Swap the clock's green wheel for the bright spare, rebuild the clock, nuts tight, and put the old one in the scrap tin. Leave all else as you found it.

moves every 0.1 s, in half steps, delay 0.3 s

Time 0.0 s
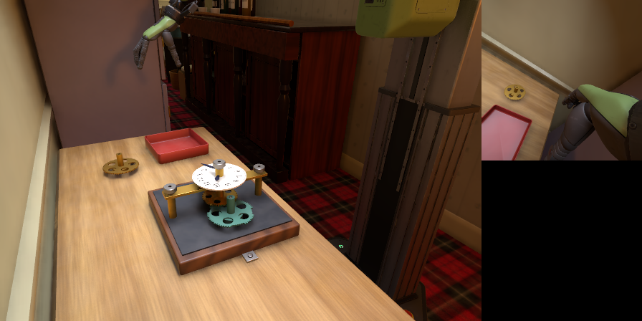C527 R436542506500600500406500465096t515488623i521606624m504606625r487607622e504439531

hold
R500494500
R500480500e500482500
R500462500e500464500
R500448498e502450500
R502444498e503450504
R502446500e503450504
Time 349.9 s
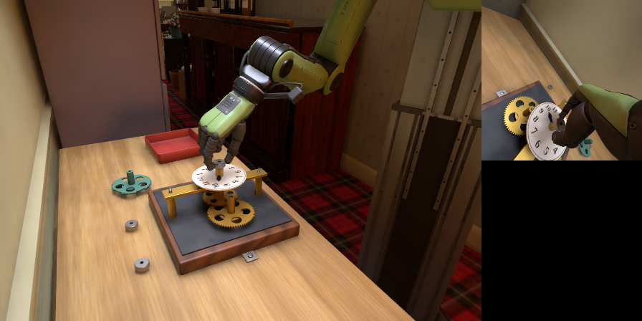C527 R488570395485597517425500434015t515525624i515567625m506543574r490540566e552539463

Rt502518495i503481494m500500498r500500498
Rt503531487i506469486m500500497r500500497
R500500500500502500500t504537482i507464481m500500497
R500498500496510498500t503536483m500500497r500500497
R498498500491520493500t502530488i506469486m500500497r500500497
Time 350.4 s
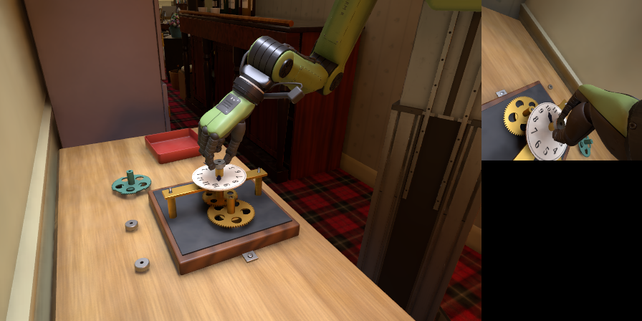C527 R488570395485597517425500434010t516529624i515564626m506544573r490540565e552539463

R498498502485530490500t501522492i504477491m500500497
R498498502481536490500t502517495i503483494m500500497r500500497
R498498504477542489500m500500497
R497498506475546489500m500500497r500501497
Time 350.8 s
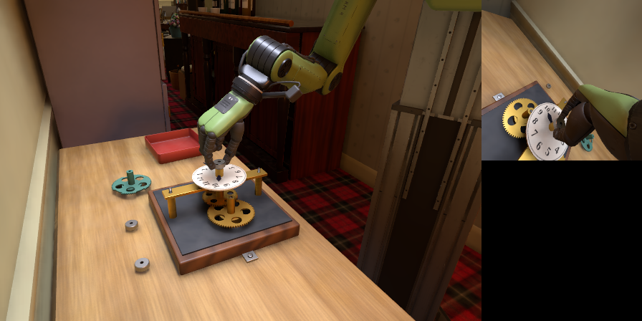C527 R488570395490598514419500442009t514530624i516563625m506544570r490540561e551539463

R499498506471546490500
R499500506471544492500t505518494m500500497r500501498
R501500506470538494500
R501500506472532496500t507518494m500501498r500501499
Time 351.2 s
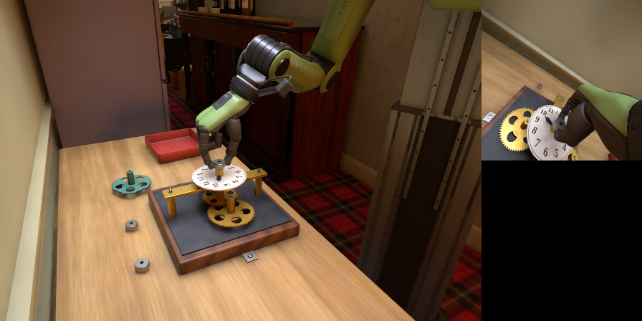C527 R488570395500600499405500469009t513529624i517563625m506544566r490541558e550539464

R501500506476524499500
R501500504482516500500t507522493i502479493m500501499r500501499
R500498502490508499500t507525491i503476490
R500498500496504499500t507529489i504472488
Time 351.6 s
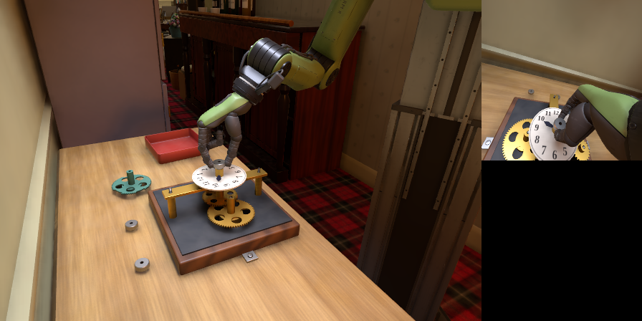C527 R488570395501597478400500494009t513530624i517563625m506544563r490542556e551537469

Rt507532486i504469485
Rt506525491i501475490r500501500
Rt505518494i502483494
Rt502506499i501494499r499500500
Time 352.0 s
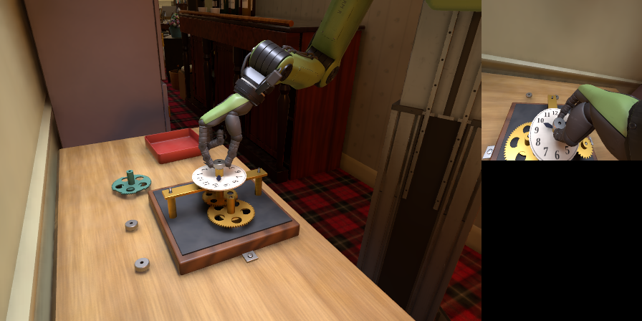C527 R488570396500596471400500499009t514530624i517562625m506545563r490543555e551537472

Rt500499500i501501500r500499500
Rt500498500i501502500
Rt500497500i501503500
Rt500496500i500504500
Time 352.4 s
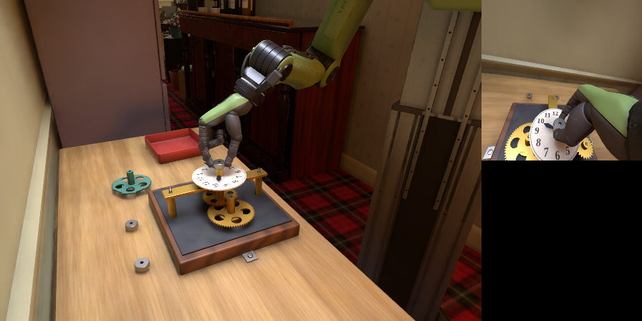C527 R488570395500596471400500499010t514529624i515563626m506545562r490543555e551537472

Rt501495500i500506500m500499505r500499505
Ri499505500m500499506r500499506
Rm500500506r500499507
Rm500500506r500499505
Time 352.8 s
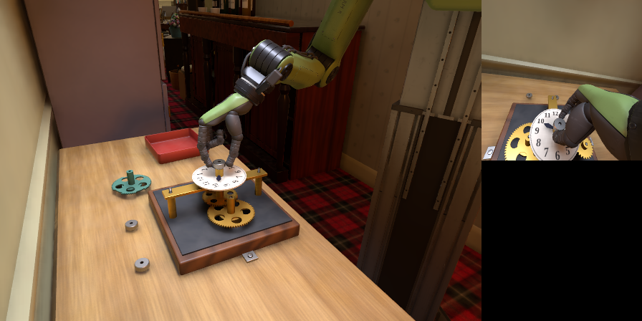C527 R488570395500596471400500499016t514525624i516567626m506545563r490543555e551537472

R500500500502498500500m500500505r500499504
R500500498510490501500m500500502r500499503
R501500496520482501500m500500502
R501500494530470502500m500500502
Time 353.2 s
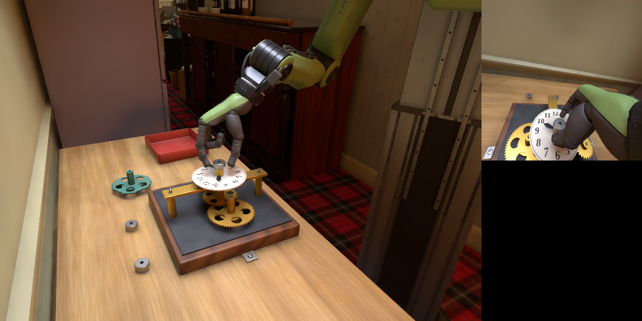C527 R488570395500596471400500499021t515522624i515571626m506544571r490541563e551537472

R499498492534462504500
R501500492535454509500
R503500494533450510500
R505500495531450512500
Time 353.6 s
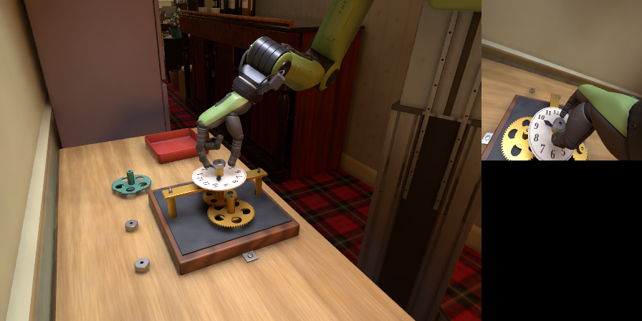C527 R488570395502599487401500484021t515522624i515571626m506544573r490540566e551538468

R505500495527452513500
R503500494521458513500
R504500497517466512500
R502500498509480507500
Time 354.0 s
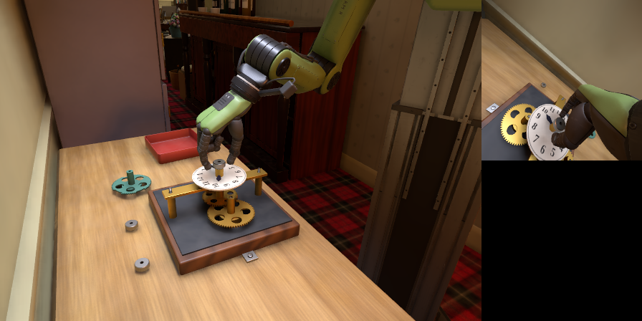C527 R488570395495599510413500451021t515522624i515571626m506544574r490540566e550539463

hold
hold
R500500500500500500500t500504500i500496500
Rt500505500i500495500
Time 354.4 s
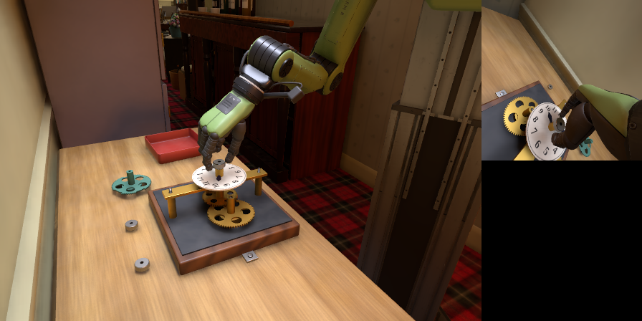C527 R488570395485597517424500434021t515522624i515571626m506544574r490540566e552539463

Ri500495500
Rt500504500i500494500
Rt500504500i500495500
Ri500494500
Rt500501500i500497499
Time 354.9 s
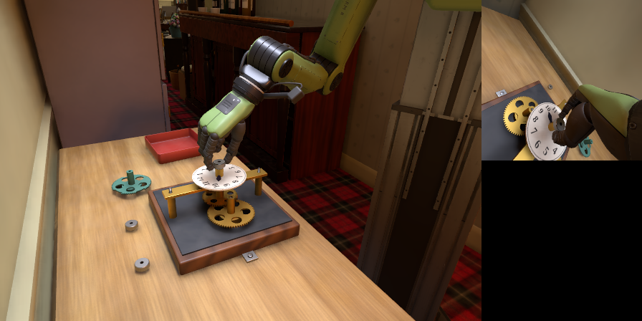C527 R488570395485597517425500434014t515526624i516567626m506544574r490540566e552539463

Rt501514496i502484495m500500499r500500499
Rt503528489i505471487m500500497r500500497
R502500500t504537482i507463480
Rt504536483i507464481m500500497r500500497
R500498500494510497500t504536483i507463480m500500497r500500497
R500498500491520493500m500500497
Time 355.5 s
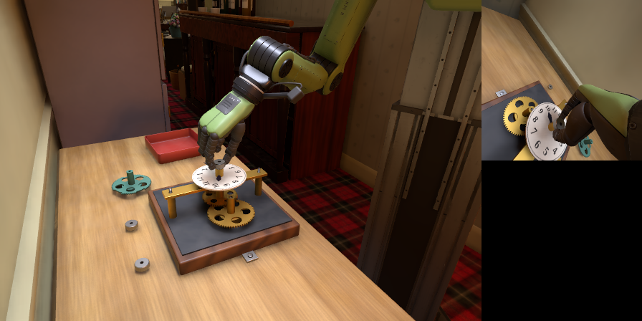C527 R488570395485597517425500434009t515529624i515563625m507544573r490540565e552539463

R498498502485530490500t505536483m500500497r500500497
R498498504481538488500
R497498506477542487500m500500497r500501497
R497498506475544489500
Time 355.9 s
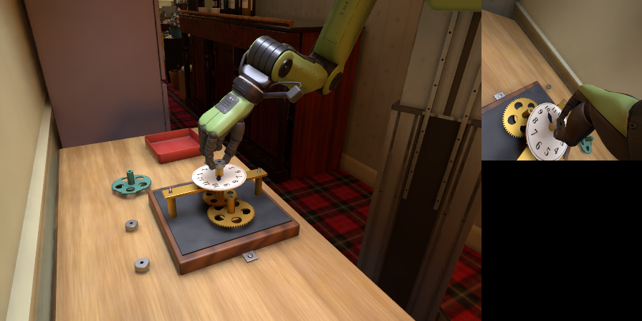C527 R488570395488598515420500440008t514530624i516563625m507544569r490540561e551539463

R499498506471546490500
R499500508469544492500t509536483m500500497r500501499
R499500508470538494500
R501500508472532494500
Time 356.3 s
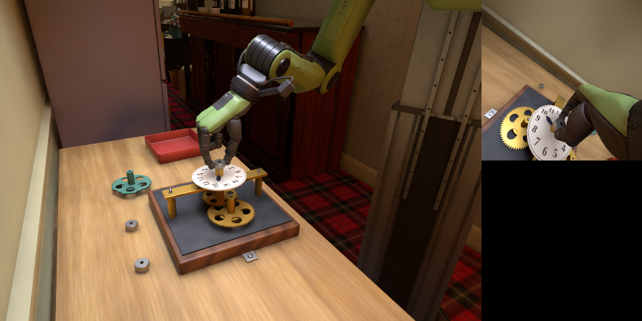C527 R488570395499600501407500464008t512530624i516562625m507544566r490541558e550539464

R501500506476524497500t510536483m500501499r500501499
R501500504482518498500
R499500504490510499500
R500500502
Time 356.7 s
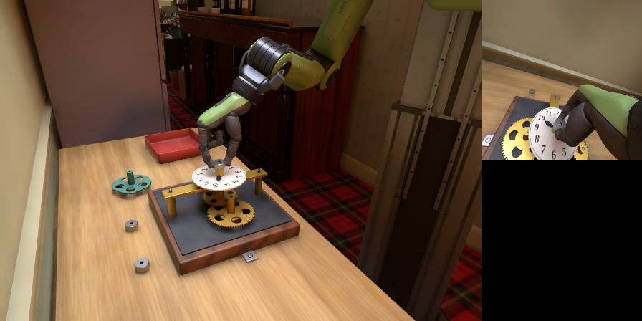C527 R488570395502598480400500491008t512531624i516562625m507544563r490542557e551537469

hold
Rt511536483i507463481
Rt509528489i505471487
Rt503510497i501490497
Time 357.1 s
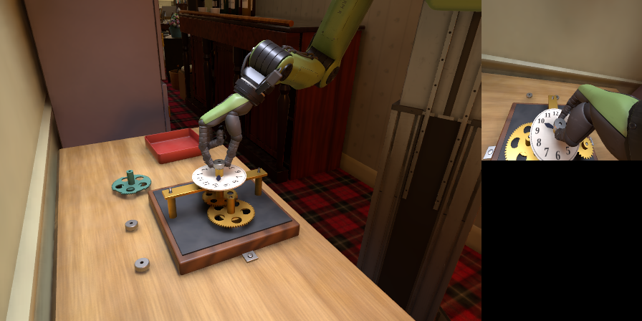C527 R488570395500596472400500499008t512531624i516562625m507545563r490543556e551537472

Rt499499500i500501500
Rt499498500i500502500
Rt500497500i500503500
Rt500496500i500503500
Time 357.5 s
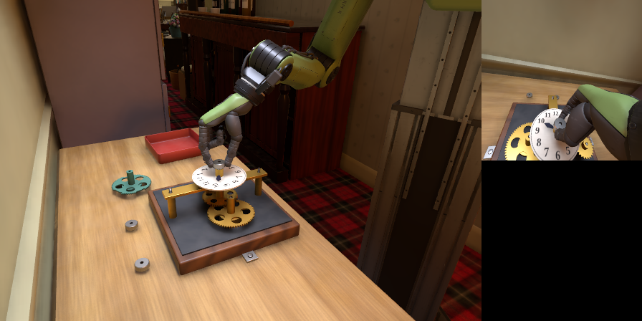C527 R488570395501596472400500499010t512530624i516563626m507545563r490543556e551537472

Rt502493500i500507500m500499505r500498504
Ri500505500m500499506r500499505
Rt503497501m500500506r500500506
Rm499500506r500499506
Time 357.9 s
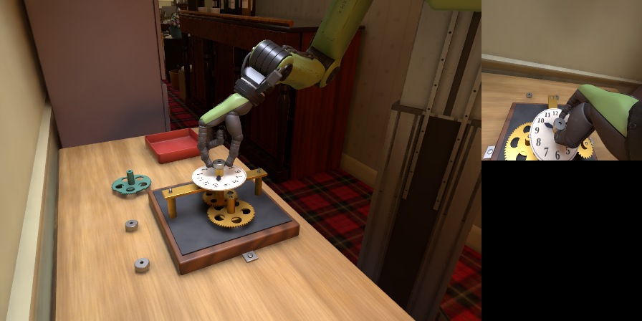C527 R488570395501596472400500499015t511526624i516567626m507545563r490543556e551537472

R500498500502498500500m499499505r500499505
R500498498510490501500m500499504
R501498496520482503500i499500500m500500502
R501500494530470504500r500500501
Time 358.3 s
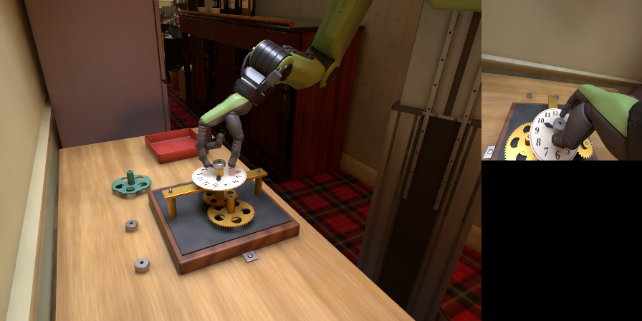C527 R488570395501596472400500499021t514522625i516572626m506544571r490541563e551537472

R499500492534462504500m500500501
R501500492535454507500
R503500492533450510500
R505500495529450512500
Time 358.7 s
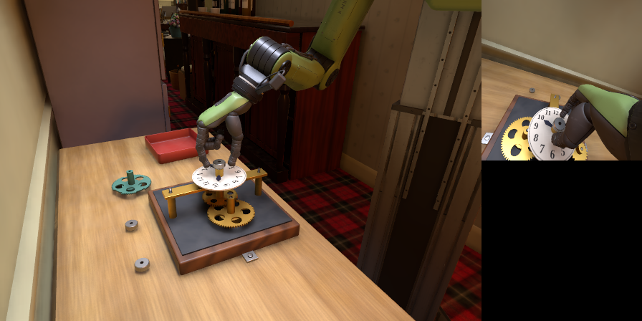C527 R488570395502599487401500483021t515522625i515572626m506544574r490541566e550538469

R505500495527452513500
R502500496523458513500
R502500496517466512500
R502500498509480507500
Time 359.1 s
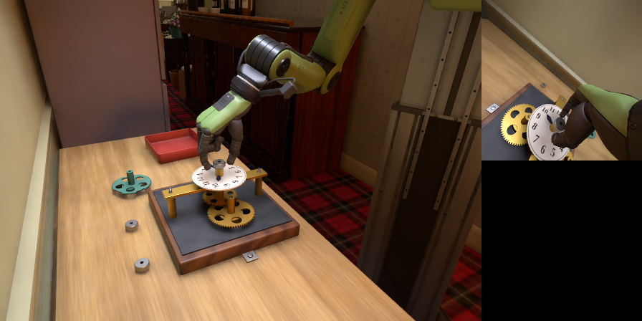C527 R488570395495599510413500451021t515522625i515572626m506543574r490540566e550539464

hold
hold
Rt500506500i500494500
Rt500507500
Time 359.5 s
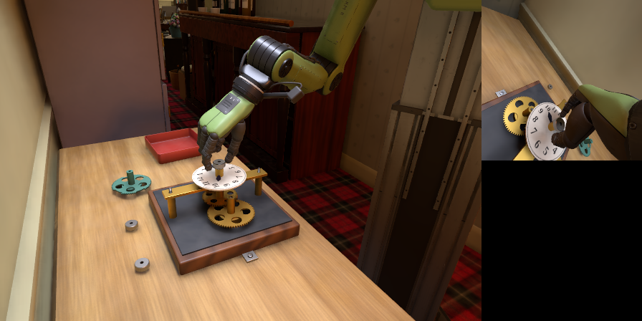C527 R488570395485597518425500434021t515522625i515572626m506543574r490540566e552539463

Ri500493500
Rt500506500i500493500
Rt501501500i501493500
Rt501507498i501492498
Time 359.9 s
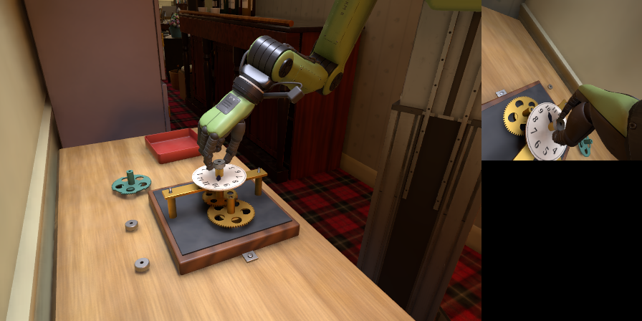C527 R488570395485597517424500435014t515527625i515567626m506543574r490540566e552539463

Rt502520493i503480492m500500497r500500497
Rt504533487i506469486
R502500500t505536484i507466483m500500497r500500497
R502498500494510497500t505538482i507464481m500500497r500500497
R500498498491520493500m500500497r500500497
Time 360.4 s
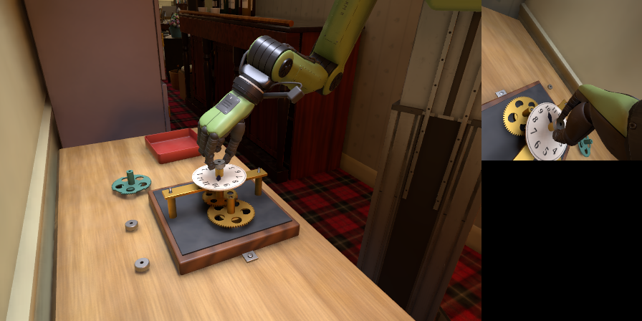C527 R488570395485597517424500435010t514528625i515564626m506543574r490541566e552539463

R500498498485530490500t506535483m500500497
R500498498481536488500i507464481m500500497r500500497
R500498500477542489500
R500496502473546489500t511534484m500500497r500501497
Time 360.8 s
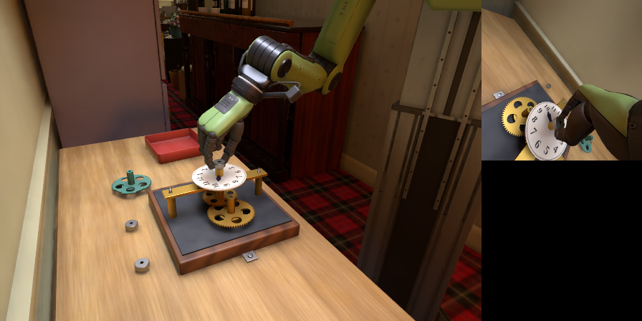C527 R488570395489598515420500440006t512532623i515563625m507544570r490541561e551539463

R502498502471546490500
R502498502469546492500t514533484m500500497r500501498
R504498502469540494500
R504498502470534496500t517532485m500501498r500501499
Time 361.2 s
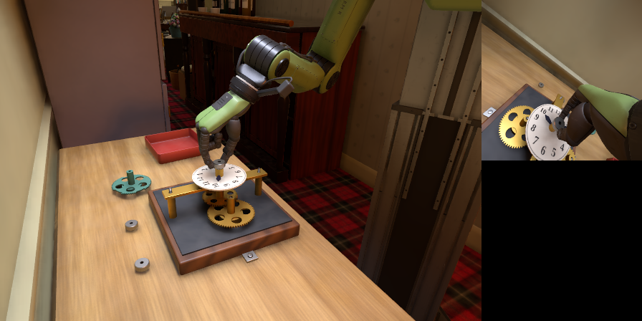C527 R487570396499600502407500464004t508533623i516562625m507544567r490541558e550539465

R504498501476524497500
R504498499480518497500t519531485m500501499r500501499
Rt520531485i506466482
R502498496494504499500
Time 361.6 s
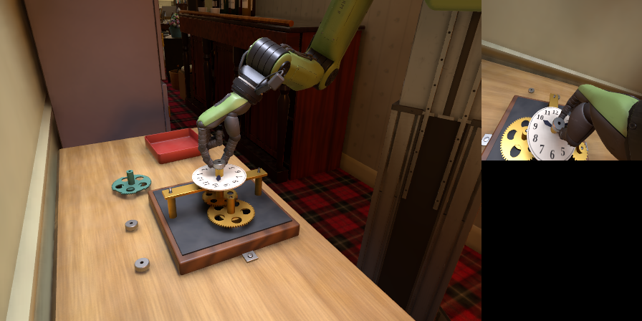C527 R487570396502598480400500491003t505535622i517562625m507544564r490542556e551537470

hold
Rt521531485
Rt517524490i504473488
Rt506508498i501490497
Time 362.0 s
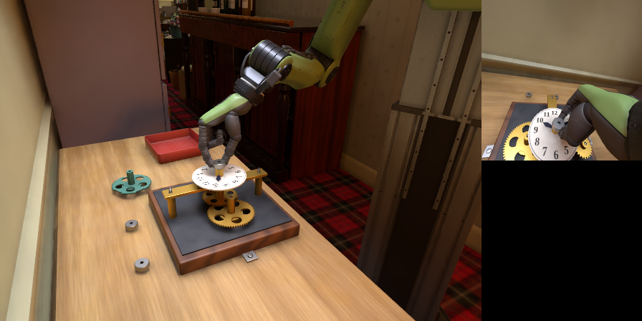C527 R488570396501596472400500499003t506536621i516562625m507545563r490543555e551537472

Rt500499500i500501500
Rt499498500i499502500
Rt501497500i500502500
Rt502496500i500502499
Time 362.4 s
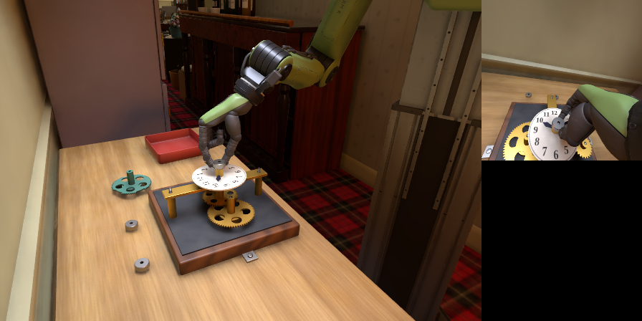C527 R488570396500596472400500499003t506535622i517563625m507545563r490543555e551536473

Rt507486502i500510500m500499505r500498505
R500498500500500500500t511484503m500499506r500499505
R500500500t510487502i499506500m500500506r500499505
R500500500t505496501m500500506r500499506
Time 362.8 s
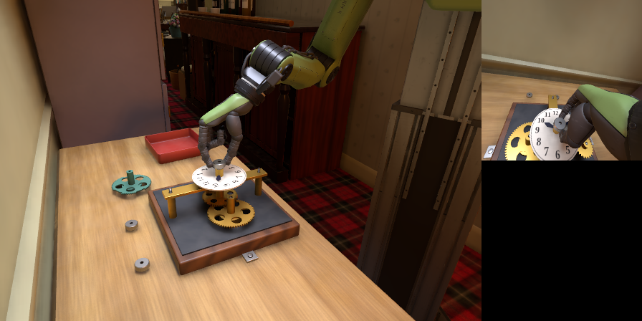C527 R488570395500596471400500499009t504532621i516566625m507545563r490543555e552537472

Rt501501500m500500505
Rm500499504r500499504
Rr500500502
Rm500500501
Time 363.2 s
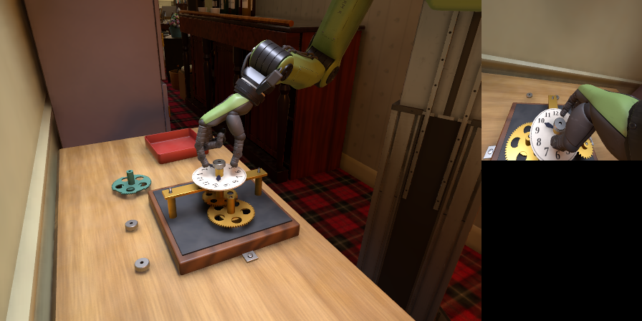C527 R488570395500596471400500499027t515517624i515574625m507544570r490541562e551537472

hold
R500498500
R500488500500502500500
R498476500500504500500
R490468497502506500500
R481468494504508501500
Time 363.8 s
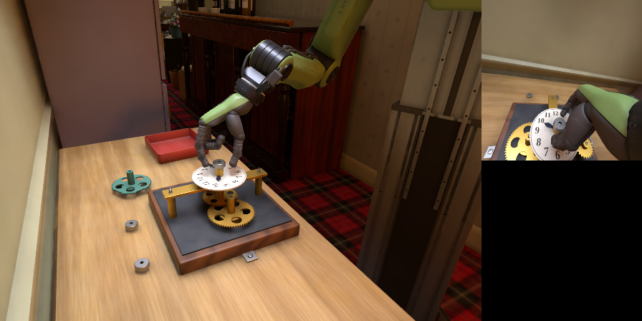C527 R488570395500596471400500499025t515519624i515574625m507544574r490540566e551537472

R463478489506506499500
R445494485510504499500
R426504478514502500500
R412508477516498500500
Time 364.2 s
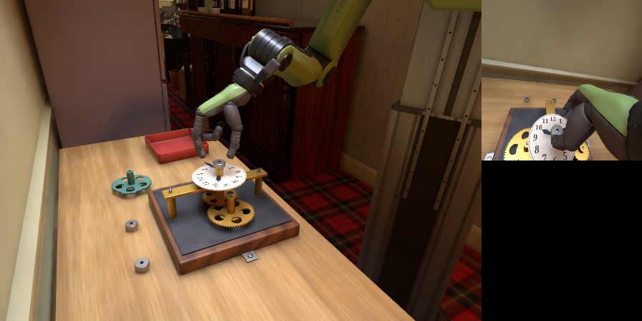C527 R486564395499596472400500503025t515519624i515574625m507544574r490540566e548536470

R404512476516494500500
R404518476516490500500
R412536479516486500500
R422554482514482502500
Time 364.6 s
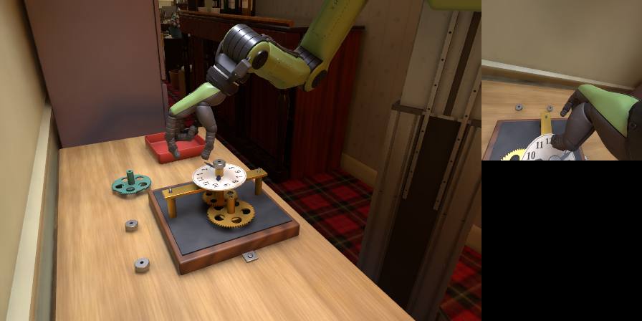C527 R472564391499598481400500505025t515519624i515574625m507544574r490540566e539536458

R437574488510480501500
R451582490508480503500
R463582493506482503500
R467574494506484503500
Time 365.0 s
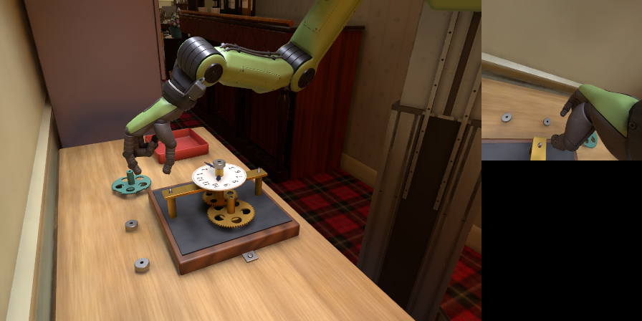C527 R454572386501600492400501495025t515519624i515574625m507544574r490540566e529533445

R474560495504488502500
R480546497504490502500
R486532500
R492520499502496500500
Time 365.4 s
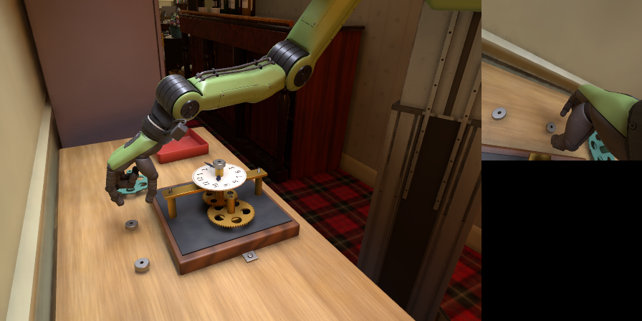C527 R445588384501600498402501483025t515519624i515574625m507544574r490540566e526530437

R496508499
hold
hold
R500500500
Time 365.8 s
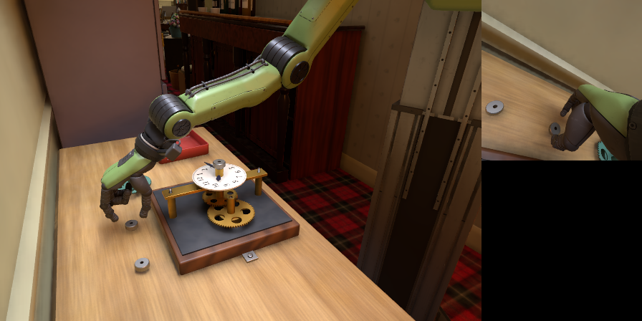C527 R442595384501600500403500477025t515519624i515574625m507544574r490540566e523528432

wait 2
R504510501500498502500
R506520503
R506526503500498500500
R500520500500498500500
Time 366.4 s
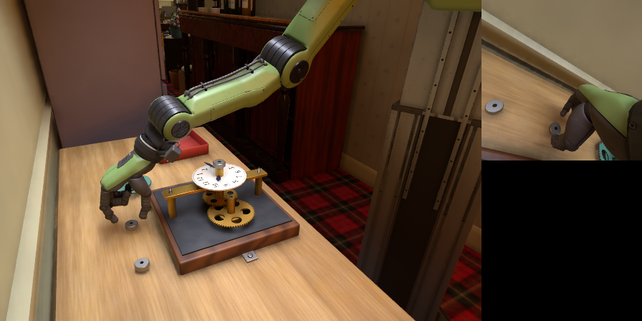C527 R441596384500600500403500477025t515519624i515574625m507544574r490540566e523527431

hold
R500504500
hold
hold
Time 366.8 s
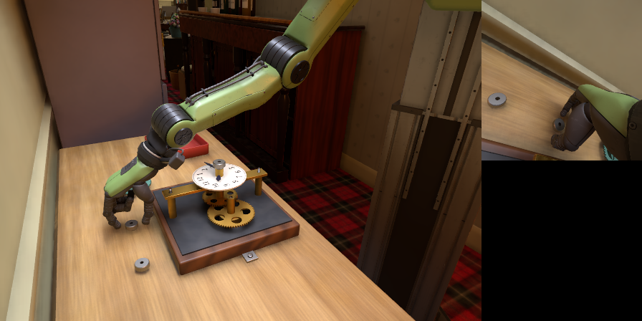C527 R442600384500600500403500475025t515519624i515574625m507544574r490540566e523527431

hold
Rt500503500i500497500
Rt500504500i500496500
Ri500496500
